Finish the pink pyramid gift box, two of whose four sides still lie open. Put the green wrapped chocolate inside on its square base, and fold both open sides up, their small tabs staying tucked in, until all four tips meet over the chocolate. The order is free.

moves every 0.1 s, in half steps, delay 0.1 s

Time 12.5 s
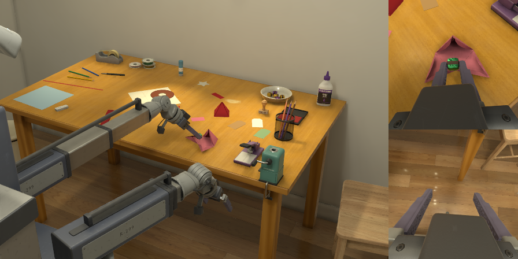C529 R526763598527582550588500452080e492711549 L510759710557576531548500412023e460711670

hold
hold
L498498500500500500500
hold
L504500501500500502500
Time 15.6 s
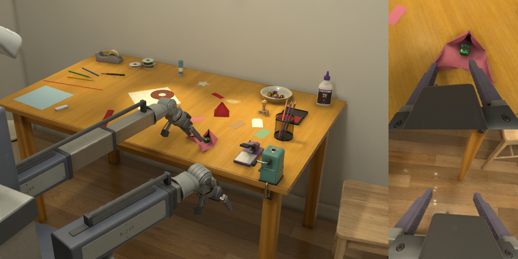C529 R526763598527582550588500452080e492711549 L507761714542579545575498434060e465711666

L481504522496462501500
L479504525496462501500
L478502527496462501500
L476502531496464501500
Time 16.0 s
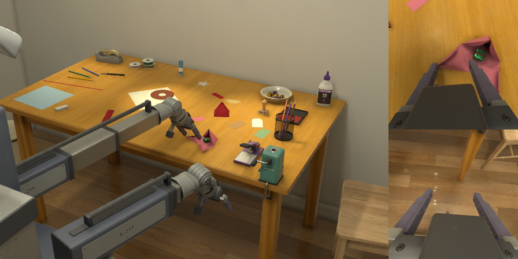C529 R526763598527582550588500452080e492711549 L503762719528581552590497456060e469711667

L476502531496466499500
L483500522498476500500
hold
L498498500
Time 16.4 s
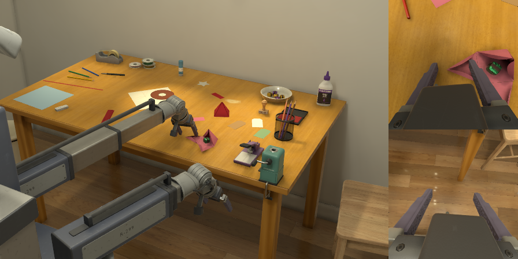C529 R526763598527582550588500452080e492711549 L500763723519581555596496472060e472711669

hold
hold
L504504499494500501500
L506510497490502503500
L508510497490502503500
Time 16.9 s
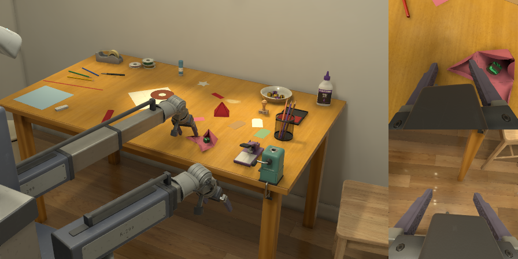C529 R526763598527582550588500452080e492711549 L500764723519583552596496471060e473711671

L508508497492500501500
L508504497494500499500
L508500497496500497500
L506498497499500496500
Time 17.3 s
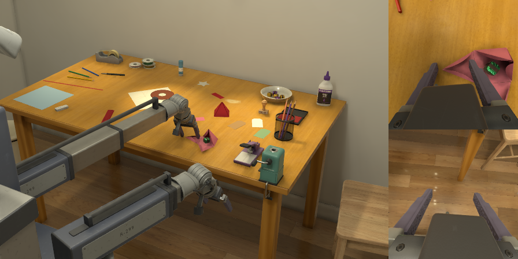C529 R526763598527582550588500452080e492711549 L502765723519586548596495471060e474711673

L506496497499500496500
L506496497499500496500
L506496497501500496500
L506494497501500494500
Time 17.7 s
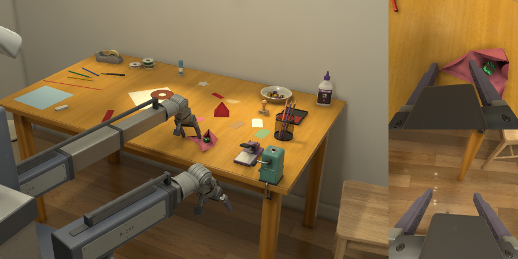C529 R526763598527582550588500452080e492711549 L503765722521585548596492471060e474711673

L504492497501500494500
L504492499503500494500
L504490499503500494500
L506490499505500493500
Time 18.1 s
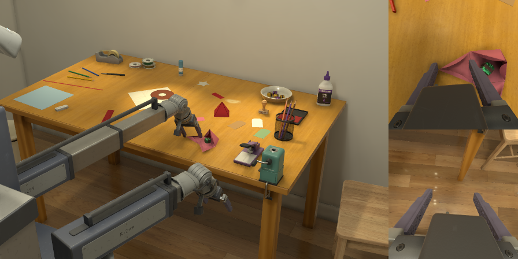C529 R526763598527582550588500452080e492711549 L505764722524584549595489471060e473711672

L504488497505498491500
L504484497506498489500
L506482497508498487500
L506478497508498485500
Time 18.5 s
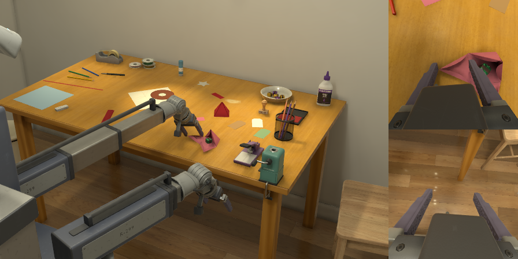C529 R526763598527582550588500452080e492711549 L506761721530580552594483472060e471711669

L506476497510498483500
L508472497511496481500
L511470495509496479500
L513468494509496477500
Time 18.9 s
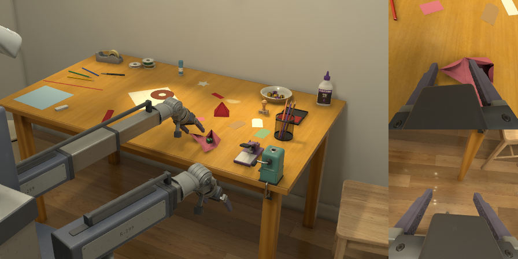C529 R526763598527582550588500452080e492711549 L508757721538572558592473473060e468711665

L513466494507496475500
L517468494505496474500
L519470494501496474500
L527472491498498471500
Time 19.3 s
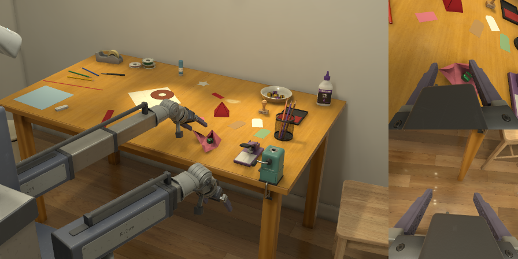C529 R526763598527582550588500452080e492711549 L511751719548563561587458474060e465711661

L534474488494500471500
L540484487489504474500
L540492489486506482500
L525496493491504491500
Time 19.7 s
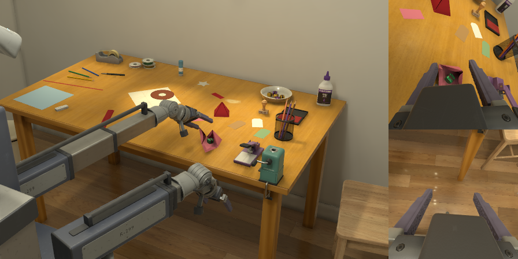C529 R526763598527582550588500452080e492711549 L519748717559558556578442477060e466711662

L508498497497502496500
L500498498
hold
hold
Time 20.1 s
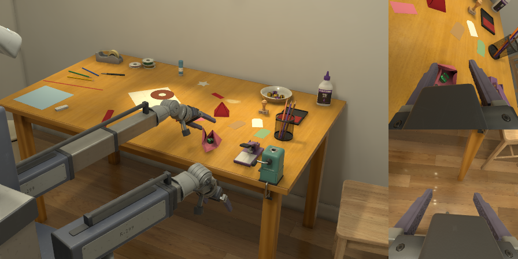C529 R526763598527582550588500452080e492711549 L520748717561558555577441477060e466711663

L511502495496504499500
L521504493492508497500
L525506491490508497500
L523506493490508499500
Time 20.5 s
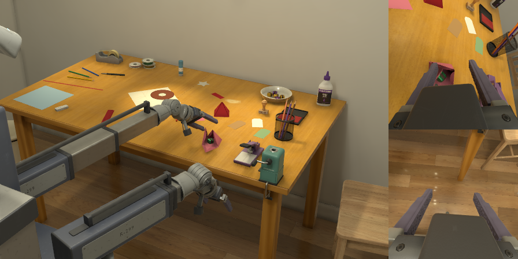C529 R526763598527582550588500452080e492711549 L523749716563559550576439477060e468711665

L519506494492506499500
L513506496494506499500
L508504497496504499500
L504502499496502499500
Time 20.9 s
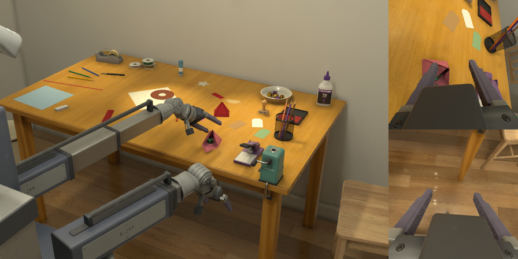C529 R526763598527582550588500452080e492711549 L526750715565562544575438477060e470711667

L502502498
hold
hold
hold
